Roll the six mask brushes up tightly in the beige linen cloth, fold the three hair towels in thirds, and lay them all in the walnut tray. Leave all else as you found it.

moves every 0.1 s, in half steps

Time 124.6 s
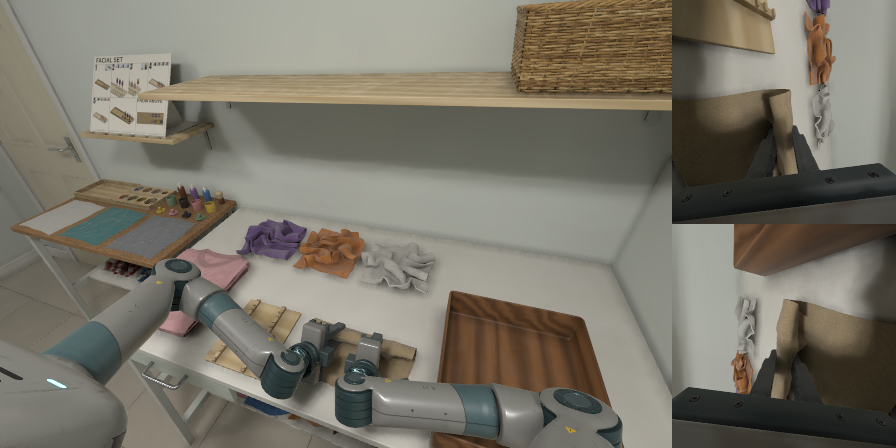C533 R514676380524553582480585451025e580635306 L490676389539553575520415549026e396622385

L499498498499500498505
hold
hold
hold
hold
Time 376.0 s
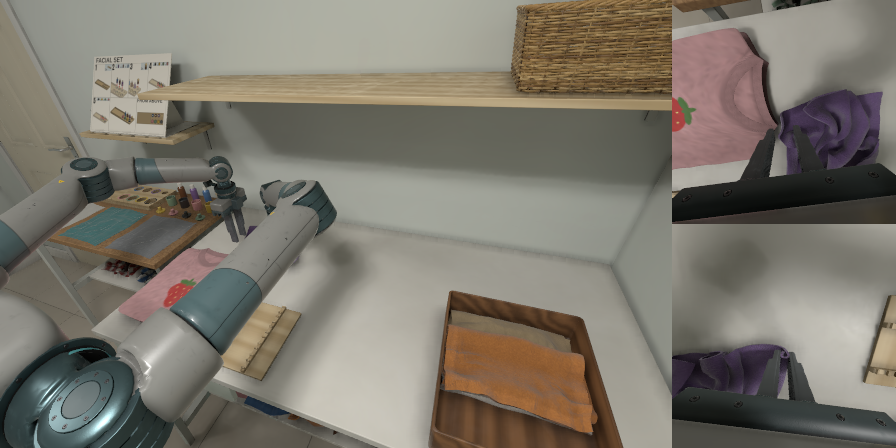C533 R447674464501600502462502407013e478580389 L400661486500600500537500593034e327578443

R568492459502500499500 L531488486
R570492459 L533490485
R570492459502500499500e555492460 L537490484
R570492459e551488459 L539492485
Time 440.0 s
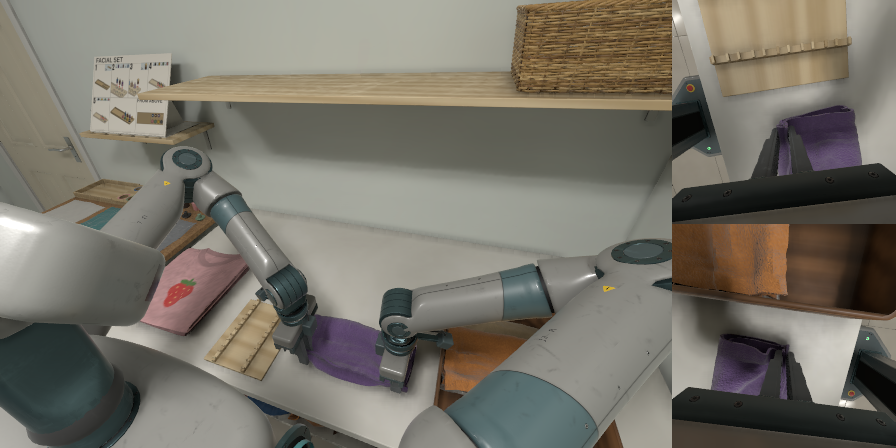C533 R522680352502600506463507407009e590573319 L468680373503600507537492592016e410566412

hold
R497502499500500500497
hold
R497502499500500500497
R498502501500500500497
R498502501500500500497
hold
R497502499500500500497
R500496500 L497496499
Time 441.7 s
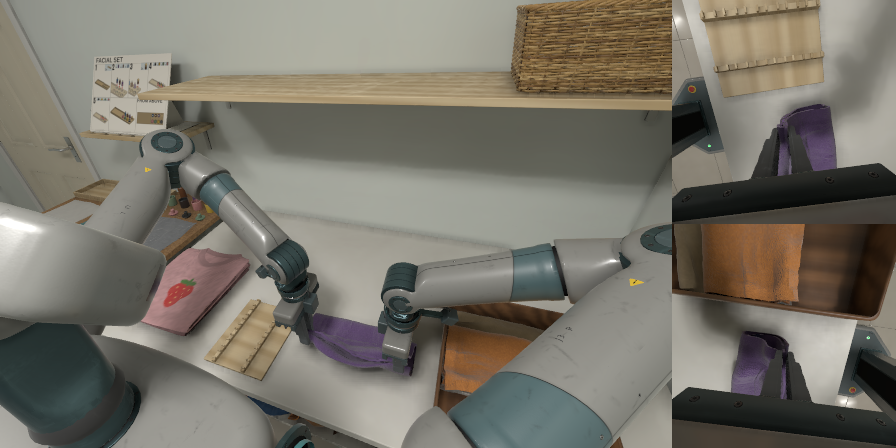C533 R524666357503600508463509408008e590565315 L470666379503600508537491592016e405556410

hold
hold
R500496500
L497498499
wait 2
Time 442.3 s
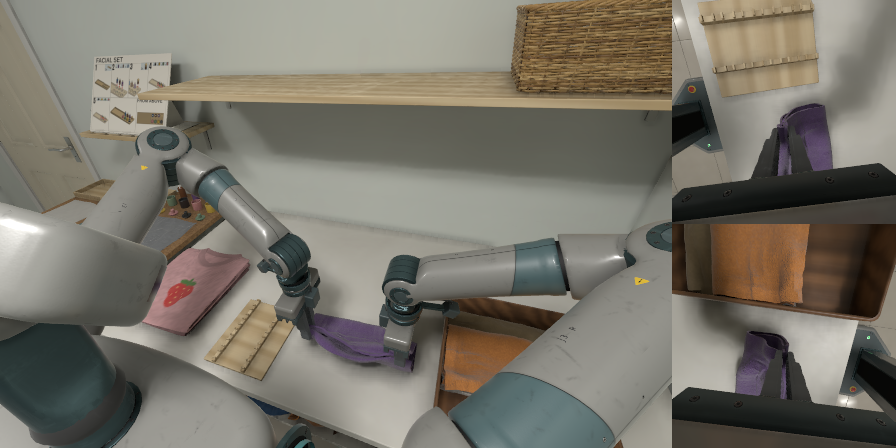C533 R525664358503600508463509408008e590563314 L471664380504600508537491592016e404554410

hold
R501488508e494486502 L501488508502500499500
R505478517501500497500e494482502 L506478519
R510464530e495474498 L510464530
R512454536504500499500 L510456537504500499500
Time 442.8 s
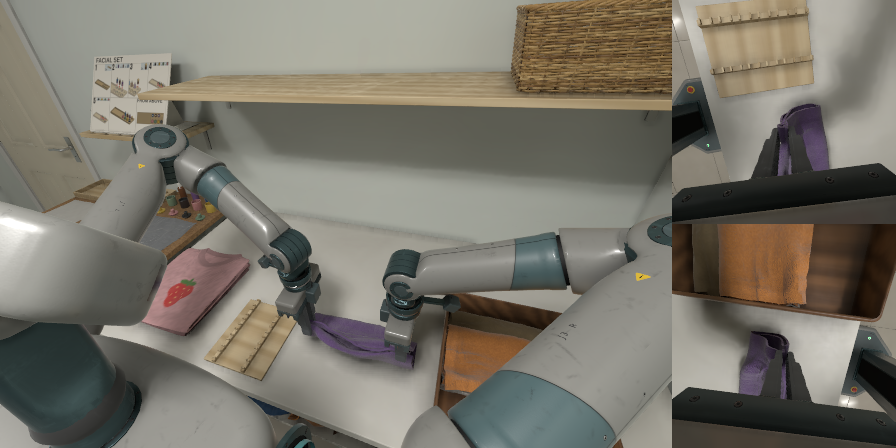C533 R526662361503600509463509408008e589561314 L472662382504600509537491592016e403553409

R515444543 L513444544
R517438547504500499500 L515436548504500499500
R519430553 L517430553504500499500
R518424555504500499500 L516424556504500499500
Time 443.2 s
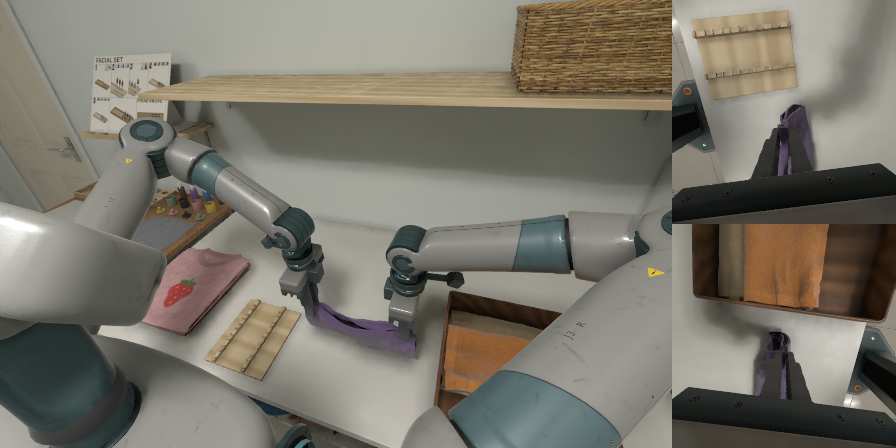C533 R528654367504599510463511408008e588556312 L474654389504599510537489592016e399548408

R519418559504500499500e484464498 L516418561504500499500
R518414562504500499500e481462501 L516414561504500499500e480470487
R518410562 L516412562e484470487
R516408561504500499500 L516410561e487474488
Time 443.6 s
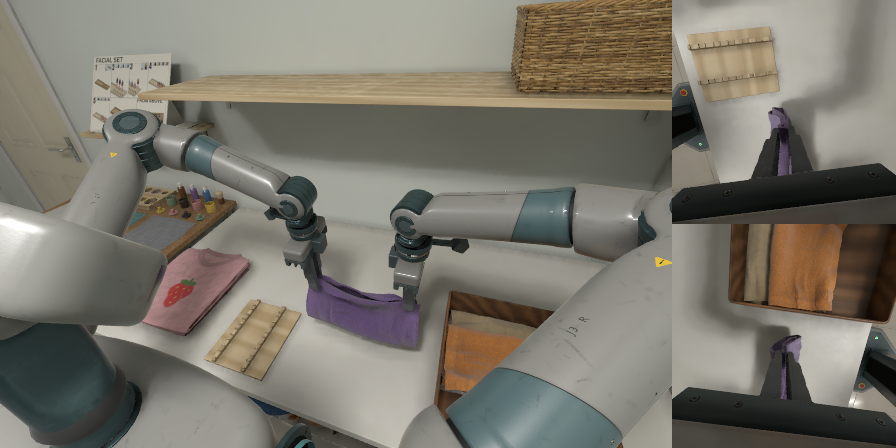C533 R532639379504599512463512408008e586550311 L477639400505599512537487592016e395543406

R515410559 L513412559502500499500e489478489
R515416554 L512416556e494482490
R513422549 L511422549
R510434541 L508432542502500499500
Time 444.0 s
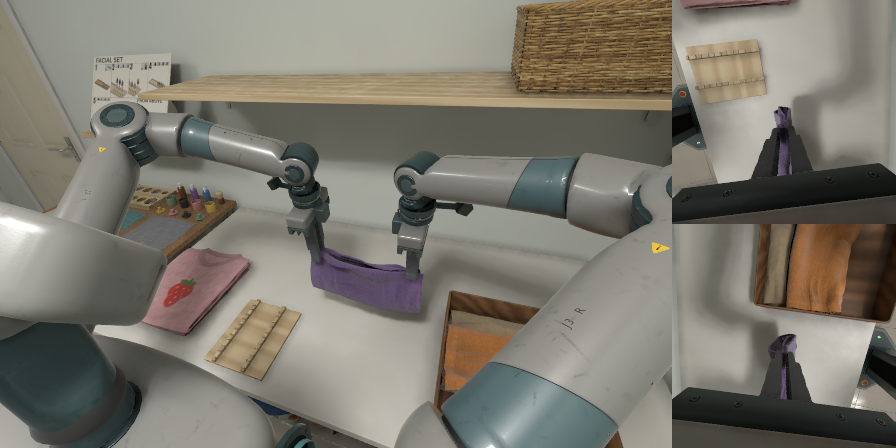C533 R535625388504599512463513408008e583545312 L480625410505599512537487592016e393539404

R506454526501500497500 L506456526
R501476513 L503476514
L499492503
R498496501502500499500
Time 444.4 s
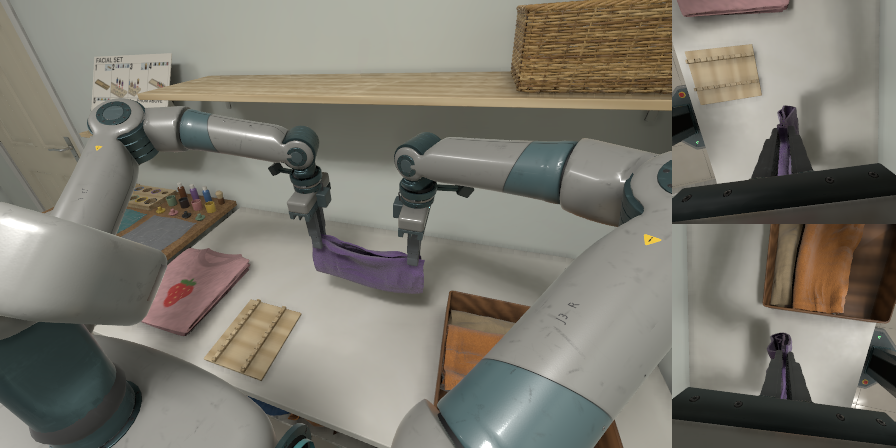C533 R536620392505599513463514408008e581543314 L481619414505599513537486592016e393538403

hold
hold
hold
hold
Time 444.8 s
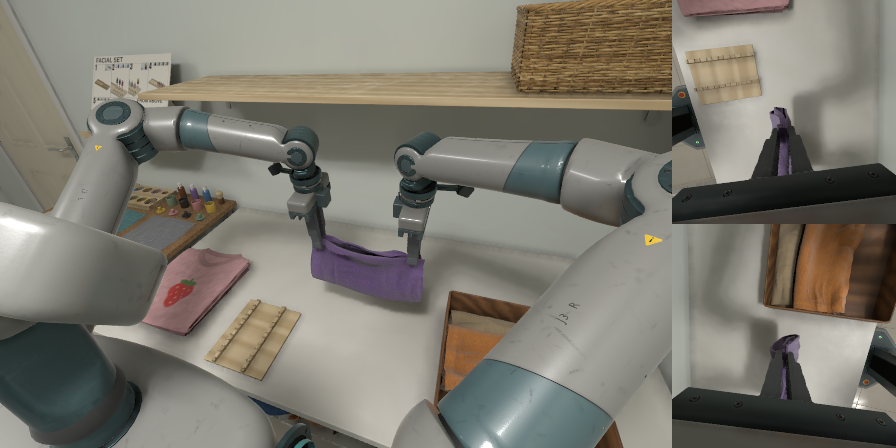C533 R536619392505599513463514408008e581543313 L481619414505599513537486592016e393538403

hold
hold
hold
hold
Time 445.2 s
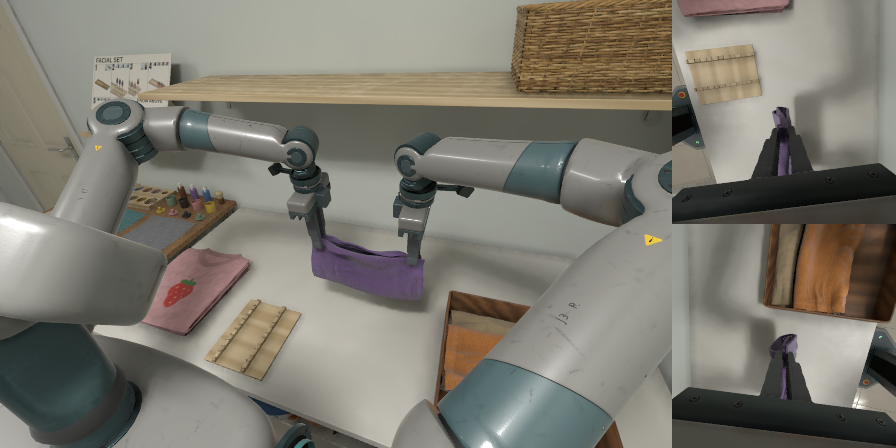C533 R536619392505599513463514408008e581543313 L481620414505599513537486592016e393538403

hold
hold
hold
hold
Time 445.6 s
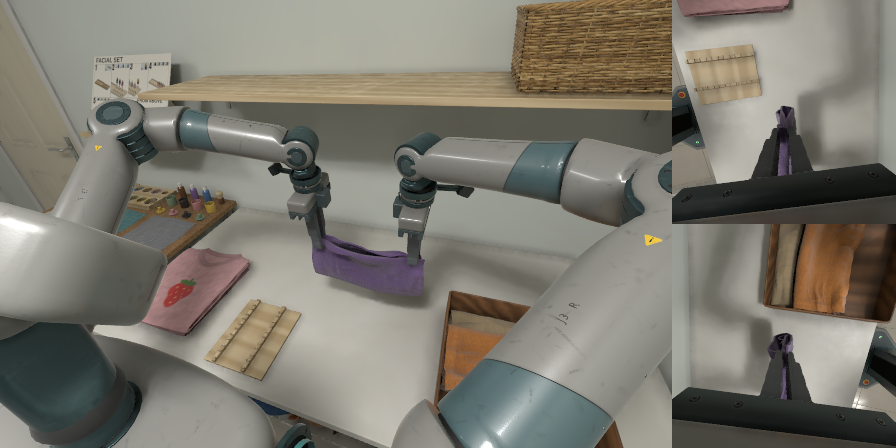C533 R536619392505599513463514408008e581543313 L481620414505599513537486592016e393538403

hold
hold
hold
hold
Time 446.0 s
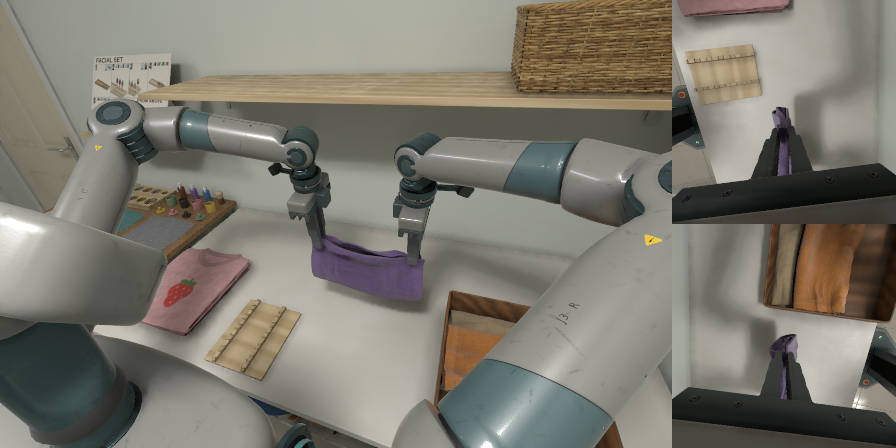C533 R536619392505599513463514408008e581543313 L481620414505599513537486592016e393538403

hold
hold
hold
hold
